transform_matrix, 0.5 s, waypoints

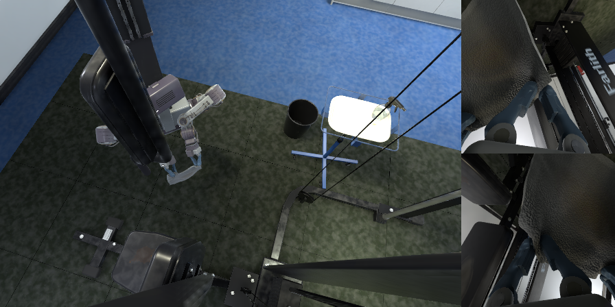R 381 -83 188, 71 6 -70, -53 71 -47, 4. L 380 55 187, 71 -6 -70, 52 71 47, 4. Base. Camera 917 -44 1526, -35 20 -92, 43 90 3
right matrix: -0.465 -0.527 0.712 0.381 -0.704 0.707 0.063 -0.083 -0.537 -0.472 -0.700 0.188; gripper: 0.004
left matrix: -0.468 0.525 0.711 0.380 0.702 0.709 -0.061 0.055 -0.536 0.471 -0.701 0.187; gripper: 0.004
base: 0.000 0.000 0.000

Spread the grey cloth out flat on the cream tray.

right matrix: -0.464 -0.527 0.712 0.382 -0.703 0.708 0.066 -0.078 -0.539 -0.469 -0.699 0.188; gripper: 0.006
left matrix: -0.469 0.524 0.711 0.381 0.704 0.708 -0.058 0.060 -0.534 0.473 -0.701 0.188; gripper: 0.006
base: 0.042 0.074 0.152
